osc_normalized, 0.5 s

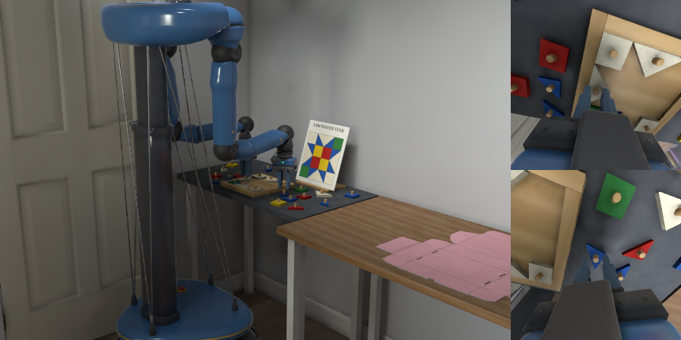R 389 -203 46, 0 0 -100, 50 -87 0, 26. L 387 51 47, 0 0 -100, 8 -100 0, 21. Base. Camera -1365 -2098 810, 62 74 -26, 77 -64 0

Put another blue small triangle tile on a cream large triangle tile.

[0.000, 0.000, 0.000, 0.000, 0.000, 0.000, 0.45, -0.122, 0.428, 0.040, -0.005, -0.002, -0.102, 0.45, 0.000, 0.000, 0.000]
